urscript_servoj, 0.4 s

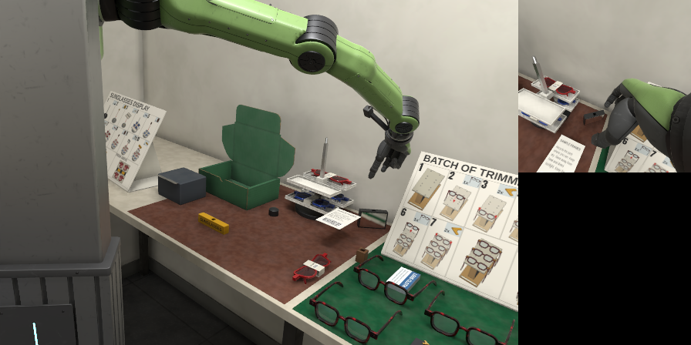R joints -49 77 36 39 126, 208 -766 212, 22 23 -95, 67 -74 -2, 42, tips 15 8 124, 15 85 125, 6 44 74, -10 40 66. Torso joints 864. Base. Camera -821 -270 578, 93 -15 -34, -14 -99 7
servoj([-0.8586, 1.3488, 0.6204, 0.6783, 2.1942])
rq_move(145)
set_thumb([0.015, 0.008, 0.124])
set_index([0.015, 0.085, 0.125])
set_middle([0.006, 0.044, 0.074])
set_ring([-0.010, 0.040, 0.066])
set_torso([0.864])
set_base([0.000, 0.000, 0.0000])

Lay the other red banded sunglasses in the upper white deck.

servoj([-0.9246, 1.2960, 0.6602, 0.8168, 1.7422])
rq_move(143)
set_index([0.015, 0.086, 0.125])
set_middle([0.006, 0.044, 0.073])
set_base([0.000, 0.000, -0.0007])
